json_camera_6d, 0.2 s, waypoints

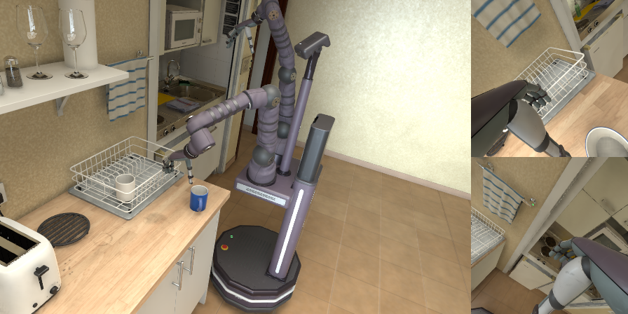R 25 -551 1612, -15 86 48, -91 -31 28, 114, tips 15 -24 137, 21 109 141, 4 109 141, -13 110 136, -28 111 118. L -236 79 1375, -16 85 50, 81 40 -43, 100, tips 15 16 140, 21 -99 141, 4 -99 141, -12 -100 136, -27 -103 121. Camera 933, 15 -86 -48
{"right": {"position": [0.025, -0.551, 1.612], "rotation": [-0.389, 0.399, -0.830, -0.909, -0.312, 0.276], "gripper": 0.114, "thumb": [0.015, -0.024, 0.137], "index": [0.021, 0.109, 0.141], "middle": [0.004, 0.109, 0.141], "ring": [-0.013, 0.110, 0.136], "little": [-0.028, 0.111, 0.118]}, "left": {"position": [-0.236, 0.079, 1.375], "rotation": [0.569, -0.339, 0.749, 0.808, 0.403, -0.431], "gripper": 0.100, "thumb": [0.015, 0.016, 0.140], "index": [0.021, -0.099, 0.141], "middle": [0.004, -0.099, 0.141], "ring": [-0.012, -0.100, 0.136], "little": [-0.027, -0.103, 0.121]}}

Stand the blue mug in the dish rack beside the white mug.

{"right": {"position": [0.025, -0.551, 1.611], "rotation": [-0.389, 0.400, -0.830, -0.909, -0.312, 0.275], "gripper": 0.114, "thumb": [0.015, -0.024, 0.137], "index": [0.021, 0.109, 0.141], "middle": [0.004, 0.109, 0.141], "ring": [-0.013, 0.110, 0.136], "little": [-0.028, 0.111, 0.118]}, "left": {"position": [-0.180, 0.094, 1.390], "rotation": [0.531, -0.346, 0.774, 0.834, 0.375, -0.405], "gripper": 0.100, "thumb": [0.015, 0.016, 0.140], "index": [0.021, -0.100, 0.141], "middle": [0.004, -0.099, 0.141], "ring": [-0.012, -0.100, 0.136], "little": [-0.027, -0.103, 0.121]}}
